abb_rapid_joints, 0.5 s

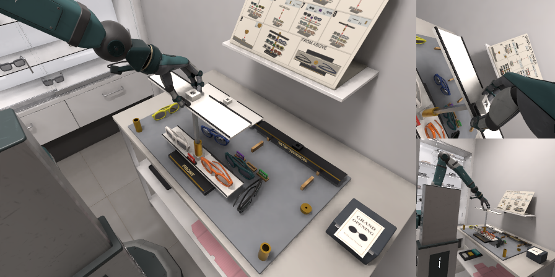R joints 101 0 132 -1 -30, -36 -468 329, -35 -20 -92, 22 -97 12, 49, tips 15 12 125, 21 77 125, 4 75 125. Torso joints 719. Base. Camera -489 -161 712, 55 -44 -71, -65 -76 -3
MoveAbsJ [101.1,0.0,132.0,-1.0,-30.3], vmax, fine, tool0;
g_MoveTo 48.8;
Set_thumb [14.8,11.8,124.5];
Set_index [20.8,76.6,125.3];
Set_middle [3.8,74.5,125.0];
Set_torso [718.6];
Set_base [0.0,0.0,0.0];

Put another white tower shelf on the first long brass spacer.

MoveAbsJ [101.0,3.6,133.6,-6.3,-30.3], vmax, fine, tool0;
g_MoveTo 34.3;
Set_thumb [16.2,34.5,121.4];
Set_index [21.1,64.4,123.3];
Set_middle [4.0,68.0,123.3];
Set_base [0.1,0.0,0.0];
